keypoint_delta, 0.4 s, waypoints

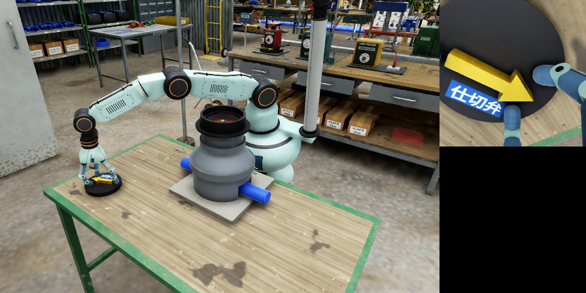R -478 697 977, -1 100 0, -99 -1 15, 77, tips 0 -78 147, 27 15 146, -26 15 146. Base. Camera 732, 0 49 87, 100 -1 0

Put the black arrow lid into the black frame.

R500501500476499504529501495t500516500i494497500m506497500 B500500500
